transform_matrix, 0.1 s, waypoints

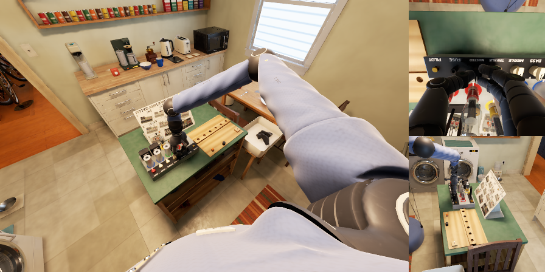R 702 -18 947, 1 1 -100, -35 94 1, 5, tips 0 -15 176, 15 13 178, -15 12 178. Base. Head -17 49. Camera 149 -12 1718, 62 -20 -76, -29 -96 1
matrix: -0.938 -0.348 0.009 0.702 -0.348 0.938 0.012 -0.018 -0.013 0.008 -1.000 0.947; gripper: 0.005; thumb: 0.000 -0.015 0.176; index: 0.015 0.013 0.178; middle: -0.015 0.012 0.178
base: 0.000 0.000 0.000
head: -0.294 0.847

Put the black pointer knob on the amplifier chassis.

matrix: -0.937 -0.350 0.009 0.702 -0.350 0.937 0.011 -0.018 -0.013 0.007 -1.000 0.942; gripper: 0.000; thumb: 0.000 0.006 0.165; index: 0.015 -0.004 0.171; middle: -0.015 -0.004 0.170
head: -0.290 0.846
